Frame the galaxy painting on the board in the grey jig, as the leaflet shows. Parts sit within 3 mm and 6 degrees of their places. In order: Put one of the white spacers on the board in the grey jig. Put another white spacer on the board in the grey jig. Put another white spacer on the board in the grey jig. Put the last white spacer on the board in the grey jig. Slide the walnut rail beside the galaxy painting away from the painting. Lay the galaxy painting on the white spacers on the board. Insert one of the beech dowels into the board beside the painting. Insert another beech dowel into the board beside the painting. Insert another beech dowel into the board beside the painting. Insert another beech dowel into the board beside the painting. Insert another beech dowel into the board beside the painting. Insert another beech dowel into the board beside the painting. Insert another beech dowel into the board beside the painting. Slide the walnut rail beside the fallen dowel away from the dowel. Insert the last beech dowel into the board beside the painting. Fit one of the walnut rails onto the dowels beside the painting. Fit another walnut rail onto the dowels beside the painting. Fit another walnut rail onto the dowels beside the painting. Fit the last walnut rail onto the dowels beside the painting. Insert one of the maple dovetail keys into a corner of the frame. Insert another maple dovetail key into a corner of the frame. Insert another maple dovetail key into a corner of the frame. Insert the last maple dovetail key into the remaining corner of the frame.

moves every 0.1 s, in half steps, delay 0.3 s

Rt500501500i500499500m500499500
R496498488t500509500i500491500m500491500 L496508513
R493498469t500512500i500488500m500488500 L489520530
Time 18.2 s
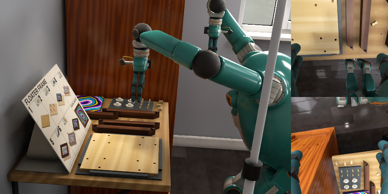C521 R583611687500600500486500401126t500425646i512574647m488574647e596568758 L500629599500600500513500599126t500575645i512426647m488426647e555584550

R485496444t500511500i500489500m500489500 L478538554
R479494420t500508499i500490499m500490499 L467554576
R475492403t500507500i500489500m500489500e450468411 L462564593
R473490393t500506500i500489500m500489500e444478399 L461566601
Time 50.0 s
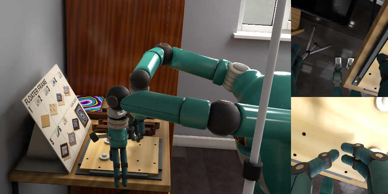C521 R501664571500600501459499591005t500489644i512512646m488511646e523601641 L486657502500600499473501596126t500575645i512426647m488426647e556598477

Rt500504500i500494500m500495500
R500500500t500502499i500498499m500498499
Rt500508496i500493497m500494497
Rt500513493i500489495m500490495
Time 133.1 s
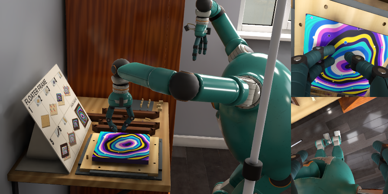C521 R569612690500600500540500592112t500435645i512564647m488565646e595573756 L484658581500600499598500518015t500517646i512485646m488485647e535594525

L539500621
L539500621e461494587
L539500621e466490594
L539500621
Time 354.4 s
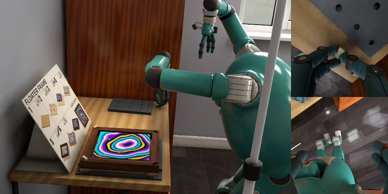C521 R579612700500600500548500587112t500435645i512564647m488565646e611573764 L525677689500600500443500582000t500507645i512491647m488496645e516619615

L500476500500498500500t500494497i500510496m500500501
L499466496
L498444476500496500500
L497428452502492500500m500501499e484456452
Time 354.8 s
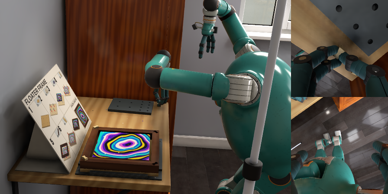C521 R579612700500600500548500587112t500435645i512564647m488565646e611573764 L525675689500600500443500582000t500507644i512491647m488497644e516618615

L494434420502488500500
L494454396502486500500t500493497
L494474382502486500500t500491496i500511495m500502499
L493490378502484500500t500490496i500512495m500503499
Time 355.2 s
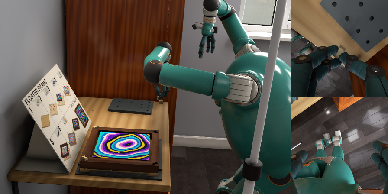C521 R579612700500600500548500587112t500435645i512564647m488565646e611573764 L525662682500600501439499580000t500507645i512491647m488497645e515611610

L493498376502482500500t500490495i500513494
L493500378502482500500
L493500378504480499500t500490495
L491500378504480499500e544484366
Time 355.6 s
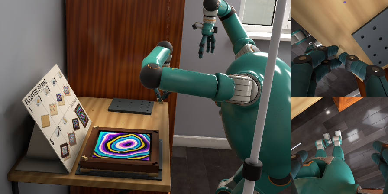C521 R579612700500600500548500587112t500435645i512564647m488565646e611573764 L524657656499600503431497572000t500507645i512491647m488497644e511608585

L493500378502480500500
L493500378502480500500
L493502378502478500500
L491500378502478502500
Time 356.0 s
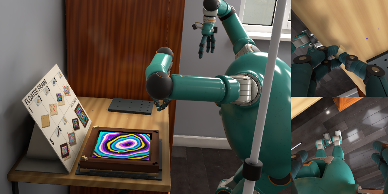C521 R579612700500600500548500587112t500435645i512564647m488565646e611573764 L523657630498600506421495561000t500506644i512491647m488497645e518606556

L493500378502480502500
L493500378502480502500
L493498378502480502500
L493498376502480502500e637448454
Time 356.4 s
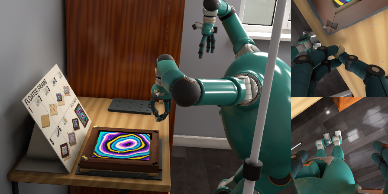C521 R579612700500600500548500587112t500435645i512564647m488565646e611573764 L521658603496600508412493547000t500506644i512491647m488497645e537601529

L491500376502482502500
L491500378502482502500
L493502378502484502500
L493502378500486502500i500514494e579484498
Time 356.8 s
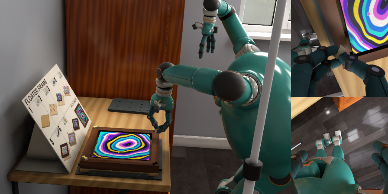C521 R579612700500600500548500587112t500435645i512564647m488565646e611573764 L520657577493599510406490534000t500506644i512491647m488497645e567589514

L494506382500486502500e559494501
L494512394500488502500e541498502
L496520422
L497524454500496500500
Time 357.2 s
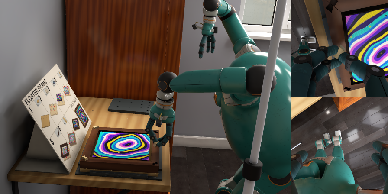C521 R579612700500600500548500587112t500435645i512564647m488565646e611573764 L519658553491599511403489524000t500506644i512491647m488497645e588583513

L499518478
hold
hold
hold
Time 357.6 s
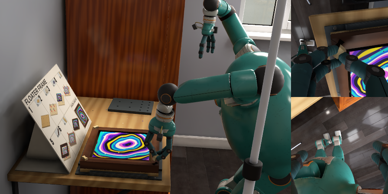C521 R579612700500600500548500587112t500435645i512564647m488565646e611573764 L519662535490599511402488517000t500506644i512491647m488497645e594583513

hold
L496506503493500491500
L492510503489500481500
L492512501492500485500t500491496i500515493
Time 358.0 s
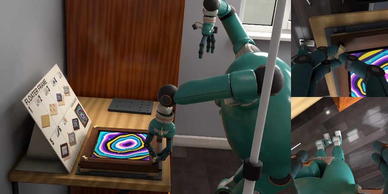C521 R579612700500600500548500587112t500435645i512564647m488565646e611573764 L518662535490599511402488517000t500506644i512491647m488497645e594583513

L496510501
L502506500
hold
L502500498
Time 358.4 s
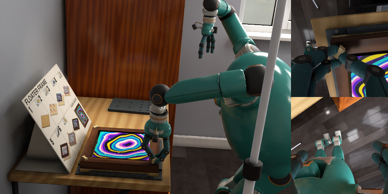C521 R578612700500600500548500587112t500435645i512564647m488565646e611573764 L517664535499600506402498518000t500506644i512491647m488497645e587583513

L502502498500500498500
L500504500495500495500
L496504503491500491500
hold
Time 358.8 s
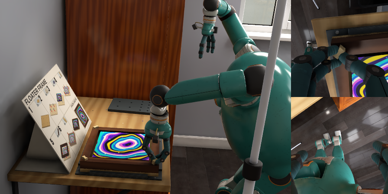C521 R579612700500600500548500587112t500435645i512564647m488565646e611573764 L518665535499600505402498517000t500507645i512491647m488497645e586583513

hold
Lm500502500
hold
Lt500493497i500511495m500501500
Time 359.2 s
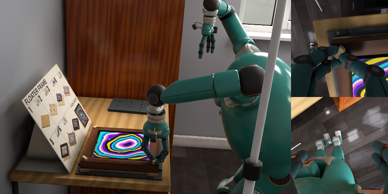C521 R579612700500600500548500587112t500435645i512564647m488565646e611573764 L518665535503600501402503517000t500507645i512491647m488497645e583584513

Lt500497499i500504498
Lt500501500i500499500m500499499
Lt500502500i500498500m500498500
Lt500503500i500497500m500496500
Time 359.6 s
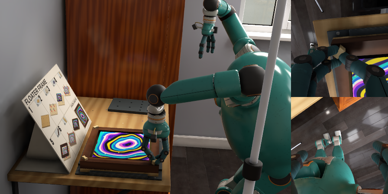C521 R579612700500600500548500587112t500435645i512564647m488565646e611573764 L518665535503600501402503517000t500507645i512491647m488497645e583584513

Lt500504500i500496500m500495500
Lt500507500i500494500m500491501
Lt500508500m500492501
Li500499500
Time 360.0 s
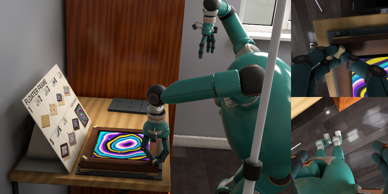C521 R579612700500600500548500587112t500435645i512564647m488565646e611573764 L518665535503600501402503517001t500510645i512488647m488495645e583584513

Lm500497501
Lm500498501
Lt500501501
hold
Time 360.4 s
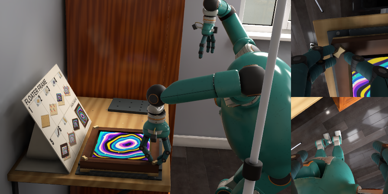C521 R579612700500600500548500587112t500435645i512564647m488565646e611573764 L518665535503600501402503517014t500517645i512484647m488486646e583584513

hold
L500498500
L500490500t500500501
L500484500t500499500
L500488500
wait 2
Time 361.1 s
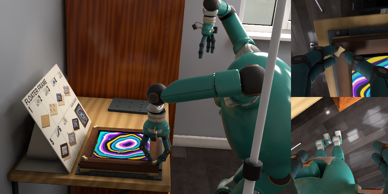C521 R579612700500600500548500587112t500435645i512564647m488565646e611573764 L518664535503600501402503517015t500518646i512485647m488485647e583583513

Lt500499500
hold
L500492500
L501484506
L503474530500502500500
L506470562500504500500
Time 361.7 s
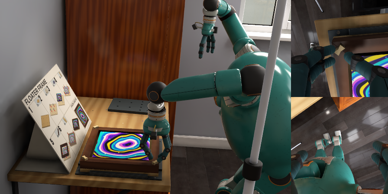C521 R579612700500600500548500587112t500435645i512564647m488565646e611573764 L518663535503600501402503517014t500516646i512485647m488485647e584583513

L507476594500506500500e469514497
L508486614500508498500
L509494622502512500500
L511500624502512500500
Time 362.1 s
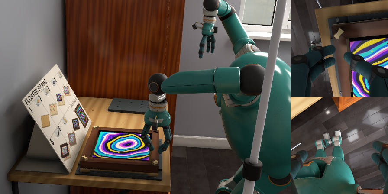C521 R579612700500600500548500587112t500435645i512564647m488565646e611573764 L518658542503600501402503519013t500516646i512485647m488485647e583583513

L510500626502512500500
L510500626502514500500
L509500624502514500500
L509500624502514500500
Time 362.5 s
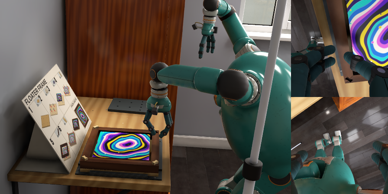C521 R579612700500600500548500587112t500435645i512564647m488565646e611573764 L520656567503600501404503526013t500516646i512485647m488485647e569588514

L509500624502516500500e383546581
L510500626502516500500e391536596
L511500626502516500500
L511500624502516500500
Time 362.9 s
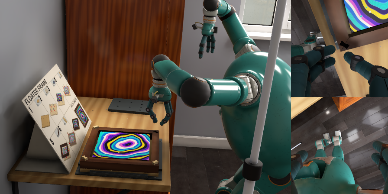C521 R579612700500600500548500587112t500435645i512564647m488565646e611573764 L521656594504600501407503536013t500516646i512485647m488485647e544599524

L509502624502516500500
L509502624502516500500
L511500626502518500500e458512632
L511500624502516500500e473502628
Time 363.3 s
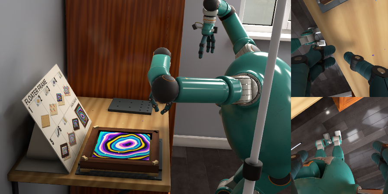C521 R579612700500600500548500587112t500435645i512564647m488565646e611573764 L523656625504600501413503549013t500516646i512485647m488485647e522606547

L511500626502516500500
L510500626502516500500
L509504624502514500500
L509502624502512500500
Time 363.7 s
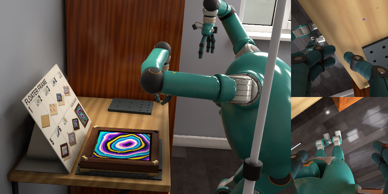C521 R579612700500600500548500587112t500435645i512564647m488565646e611573764 L525656652505600501419503559013t500516646i512485647m488485647e512609575

L511508624502512500500
L511518620502512502500
L508540606502510502500
L506558588502508500500
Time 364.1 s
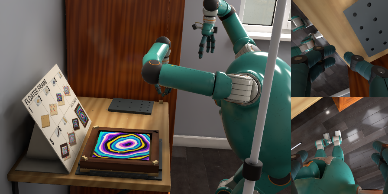C521 R579612700500600500548500587112t500435645i512564647m488565646e611573764 L527657679506600501426504567013t500516646i512485647m488485647e513609602

L502562554502506500500
L500552524504504501500
L499532504
L500512500
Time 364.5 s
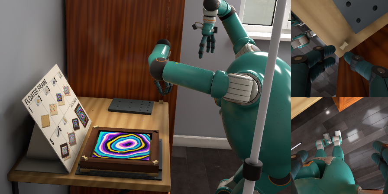C521 R579612700500600500548500587112t500435645i512564647m488565646e611573764 L529666700506600500431504572013t500516646i512485647m488485647e521613625

L500500500500500500500
L500500500
hold
L498502500
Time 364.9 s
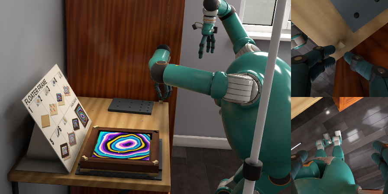C521 R579612700500600500548500588112t500435645i512564647m488565646e611573764 L529672702505600502432502573013t500516646i512485647m488485647e522617627

L498510500
L500522500
L500526498
L500522498
L500512500
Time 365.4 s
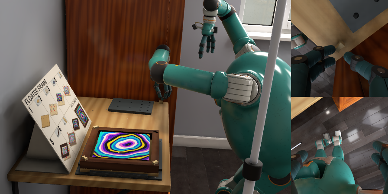C521 R579612700500600500548500587112t500435645i512564647m488565646e611573764 L528672702505600502432503573013t500516646i512485647m488485647e522617627

hold
L500500500
hold
Lt500495500i500505500m500504500
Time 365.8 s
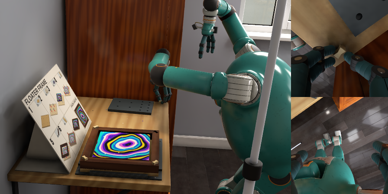C521 R579612700500600500548500587112t500435645i512564647m488565646e611573764 L528677702505600501432503573013t500516646i512485647m488485647e522619627

Lt500494500m500505500
Lt500494500i500506500m500505500
Lt500494500i500506500m500505500
Lt500494500i500506500m500505500
Lt500499500i500501500m500505500
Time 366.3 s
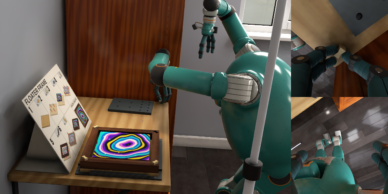C521 R579612700500600500548500587112t500435645i512564647m488565646e611573764 L528677702505600502432503573006t500512646i512489647m488489647e522619627

Lt500496498i500504498m500502499
Lt500492495i500508496m500504497
Lt500487493i500512494m500506496
Lt500487494m500507497
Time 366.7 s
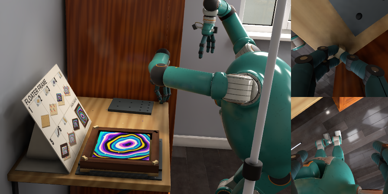C521 R579612700500600500548500587112t500435645i512564647m488565646e611573764 L528677702505600502432502573000t500509647i512490648m488493647e522619627

Li500513495m500505498
L500494500t500489495i500513494
L500486500
L500474500i500514494
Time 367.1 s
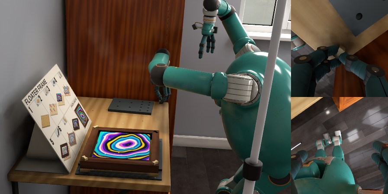C521 R579612700500600500548500587112t500435645i512564647m488565646e611573764 L528677702505600502432503573000t500507645i512491647m488496645e522619627

L499464494500504500500
L498442472502510500500
L495426444502516502500
L490434410504522501500
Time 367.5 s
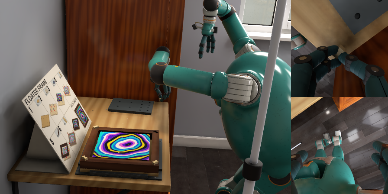C521 R579612700500600500548500587112t500435645i512564647m488565646e611573764 L528673702505600502432503573000t500506645i512491647m488497645e522618627

L488458386504526501500
L488480372502530500500
L488492370504534499500
L488500370504536499500
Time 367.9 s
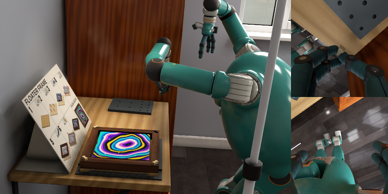C521 R579612700500600500548500587112t500435645i512564647m488565646e611573764 L527659687505600504442499582000t500506645i512491647m488497645e517611615

L488502368504536499500
L490502370504536499500
L488500370504536499500
L488500370504536499500
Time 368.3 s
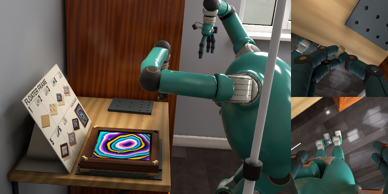C521 R579612700500600500548500587112t500435645i512564647m488565646e611573764 L525658663505600506461496592000t500506645i512491647m488497645e511612587

L488502370504536499500t500490495i500515493m500503499e555486362
L488502370504534497500e572472365
L488502372504530497500
L487506375504526499500
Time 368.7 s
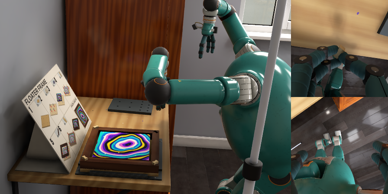C521 R579612700500600500548500587112t500435645i512564647m488565646e611573764 L523658635506599509487492599000t500506645i512491647m488497645e517612557

L488512384502522500500
L491520414500516498500
L496526446500510498500
L496520474
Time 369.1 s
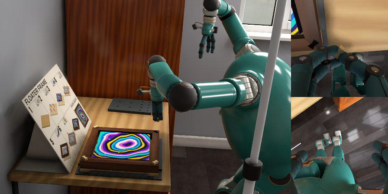C521 R579612700500600500548500587112t500435645i512564647m488565646e611573764 L521658607509599510510489599000t500506645i512491647m488497645e535605529

hold
hold
hold
L501504506486500504500
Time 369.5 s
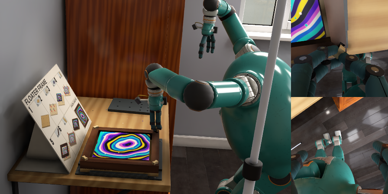C521 R579612700500600500548500587112t500435645i512564647m488565646e611573764 L520663594511599510518488598000t500506645i512491647m488497645e546600521

L502508510475500508500
L499510508481498507500
L500508502
L502504500
L500502500
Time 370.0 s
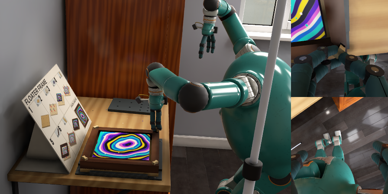C521 R579612700500600500548500587112t500435645i512564647m488565646e611573764 L520664595508600501518498598000t500506645i512491647m488497645e541604524

L498502498
L498502498
L500504500497500505500
L500504502491500509500
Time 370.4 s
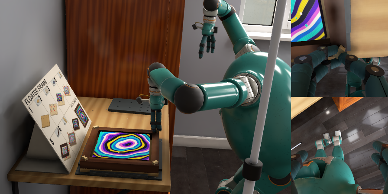C521 R579612700500600500548500588112t500435645i512564647m488565646e611573764 L520665595507600498517501599000t500506645i512491647m488497645e540605525

L500502502
L500502502
Li500516492m500502499
hold
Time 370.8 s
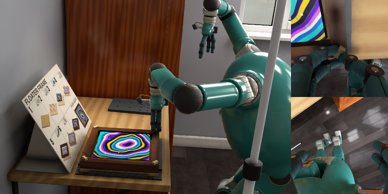C521 R579612700500600500548500587112t500435645i512564647m488565646e611573764 L520665595505600496517503599000t500506645i512491647m488497645e539606526

Lt500493497i500512495
Lt500497499i500504499m500501500
Lt500501500i500499500m500499500
Lt500502500i500498500m500498500
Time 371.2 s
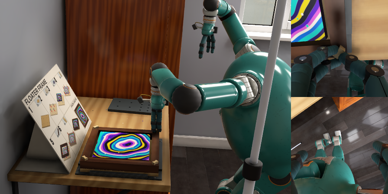C521 R579612700500600500548500587112t500435645i512564647m488565646e611573764 L520666595503600494517505598000t500506645i512491647m488497645e538606527

Lt500503500i500497500m500496500
Lt500504500i500496500m500495501
Lt500508500i500494500m500490502
Lt500509500i500494499m500491501
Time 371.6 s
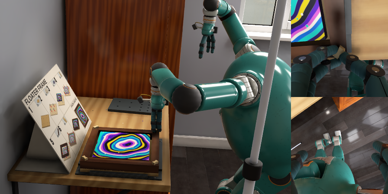C521 R579612700500600500548500587112t500435645i512564647m488565646e611573764 L520665595503600494517505598000t500508645i512489647m488496645e538606527

Lt500509501i500494500m500494501
Lt500504501i500498500
Lt500499500i500502500
hold
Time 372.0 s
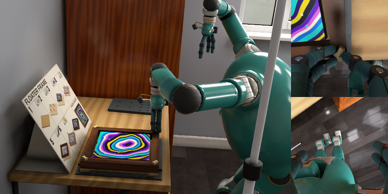C521 R579612700500600500548500587112t500435645i512564647m488565646e611573764 L520666595503600494517505598010t500514645i512485647m488488646e538606527

Lt500498500i500503500
L500498500
L500496500
L500490500
